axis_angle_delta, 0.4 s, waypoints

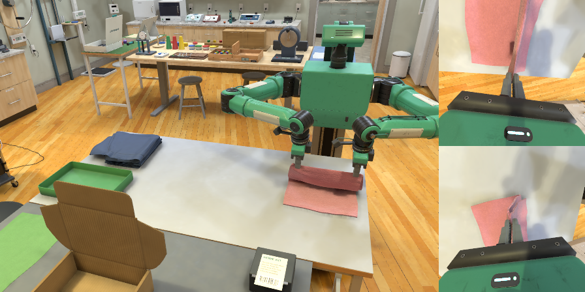R 587 -112 128, -19 0 -98, -98 2 19, 5. L 593 108 128, -18 0 -98, -98 2 18, 4. Base. Camera 1798 -31 854, -83 -28 -47, -31 95 -3

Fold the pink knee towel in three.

right position: 3.5 0.0 -3.2; rotation: -0.01 1.00 0.00 12.1; gripper: 0.0
left position: 3.4 0.0 -3.3; rotation: 0.04 1.00 -0.01 11.6; gripper: 0.0
base: 0.0 0.1 0.0
